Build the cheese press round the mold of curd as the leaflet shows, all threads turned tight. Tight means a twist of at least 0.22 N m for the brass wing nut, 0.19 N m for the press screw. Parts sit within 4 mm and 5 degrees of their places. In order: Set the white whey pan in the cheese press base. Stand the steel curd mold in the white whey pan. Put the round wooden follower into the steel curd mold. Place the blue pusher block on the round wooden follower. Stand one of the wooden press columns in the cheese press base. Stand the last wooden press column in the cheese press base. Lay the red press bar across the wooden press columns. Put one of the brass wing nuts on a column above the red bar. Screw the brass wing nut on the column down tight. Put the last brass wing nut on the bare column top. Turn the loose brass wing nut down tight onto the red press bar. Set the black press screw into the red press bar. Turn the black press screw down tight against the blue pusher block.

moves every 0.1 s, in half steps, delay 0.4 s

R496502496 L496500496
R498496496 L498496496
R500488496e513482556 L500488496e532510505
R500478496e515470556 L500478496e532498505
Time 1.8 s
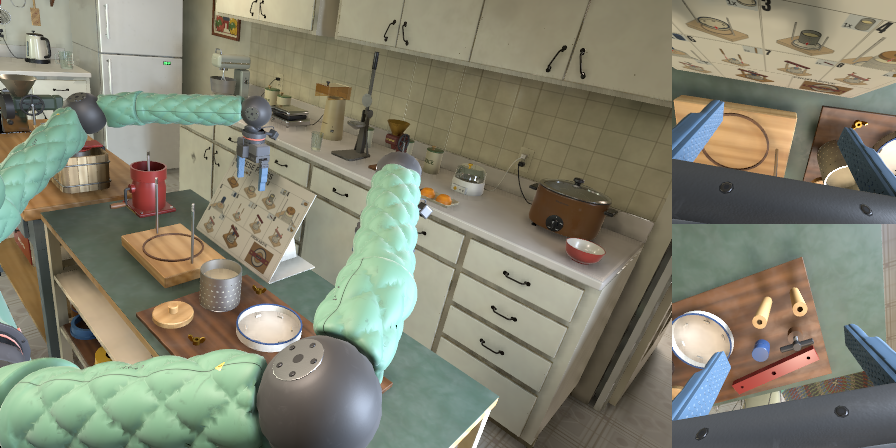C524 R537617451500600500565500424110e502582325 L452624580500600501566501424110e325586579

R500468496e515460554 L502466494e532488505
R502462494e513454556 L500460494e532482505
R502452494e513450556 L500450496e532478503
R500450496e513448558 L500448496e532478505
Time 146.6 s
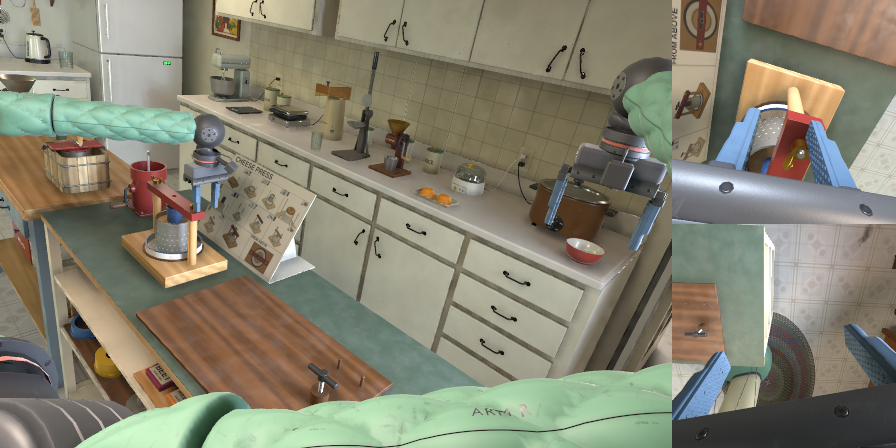C524 R607562410500600500587500451110e579539289 L427633543500600501435501424046e309575493

L499502544500478500500
L519502538500478500500
L531502525500478500500
L536502505502478500500e552492515
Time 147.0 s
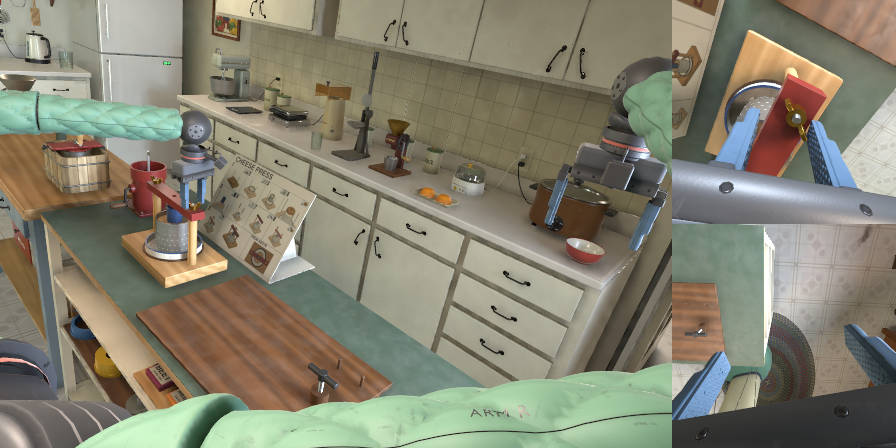C524 R607562410500600500587500451110e579539289 L418633548501600500449501414046e303575491

L534500489502476500500
L530500475500476500500
L517500466500478500500
L499502456500478500500
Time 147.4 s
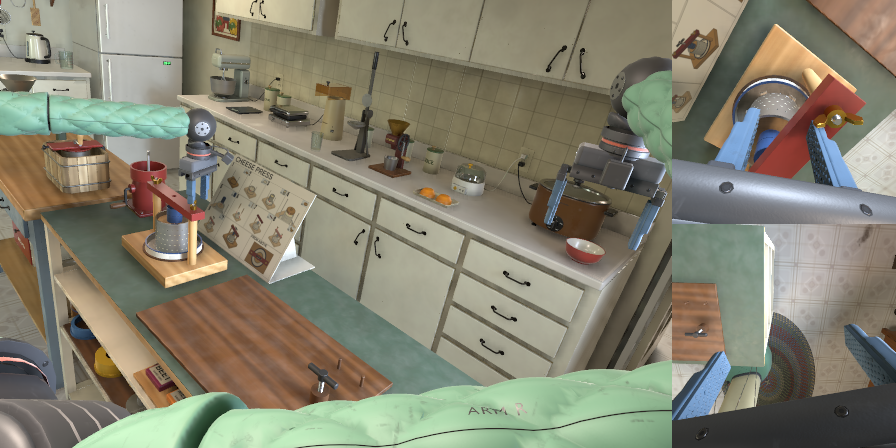C524 R607562410500600500587500451110e579539289 L421633555500600500464500407046e309575493

L487500458500480498500
L487500474
hold
hold
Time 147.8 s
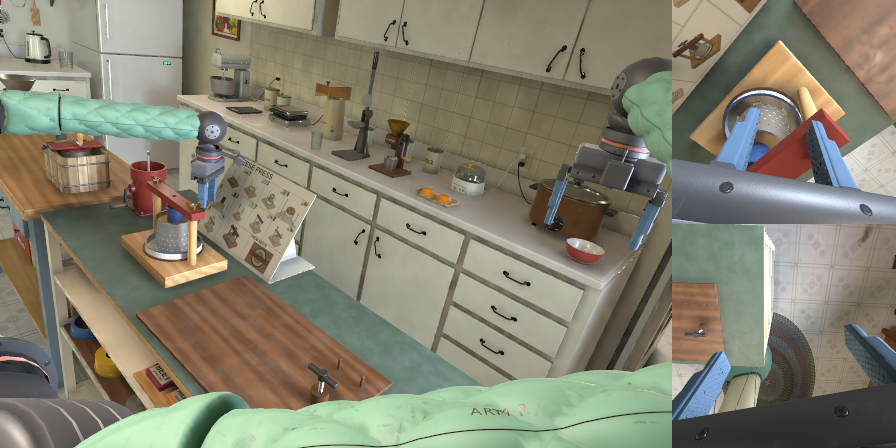C524 R607562410500600500587500451110e579539289 L427633551500600500480500402046e313574494

hold
hold
L476502494500490502500
L452502491500480502500e478496492
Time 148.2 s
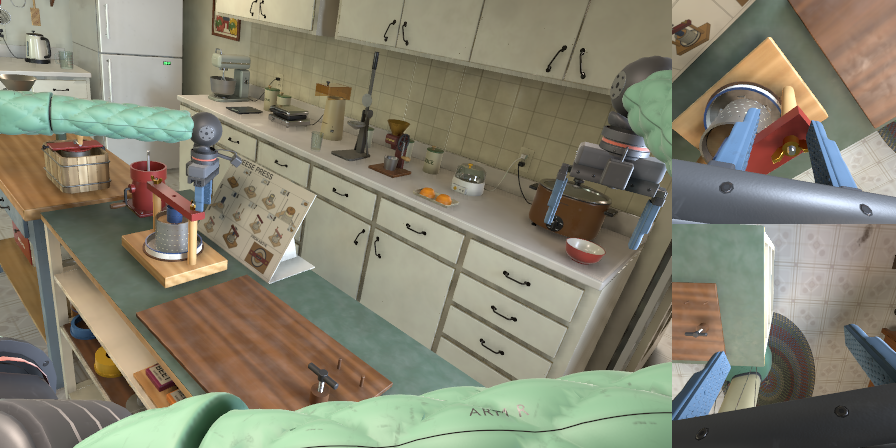C524 R607561410500600500587500451110e579539289 L426633546501600500489500401046e309574493

L440502495500476500500e472496491
L442502503500478500500
L452502521500478500500
L469502535500478500500
